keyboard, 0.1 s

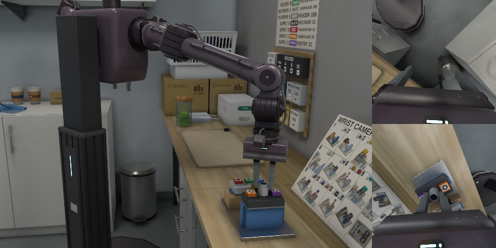R 211 400 946, 1 100 1, -95 0 30, 26. L -356 309 2068, 0 100 0, -74 0 68, 110. Base. Camera 1284, 0 24 97, 100 0 0

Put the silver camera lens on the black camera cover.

R> w1 e11 x4
